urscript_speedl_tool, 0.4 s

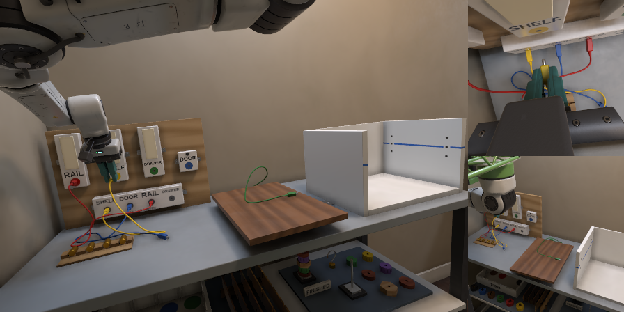R -406 129 699, -11 91 41, 96 0 28, 11. Base. Camera 305, -1 14 99, 100 10 0

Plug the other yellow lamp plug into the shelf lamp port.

speedl(in_tool([0.037, 0.000, 0.019, 0.00, 0.00, 0.00]), a=5)
rq_move(255)
set_base([0.000, 0.000, 0.000])
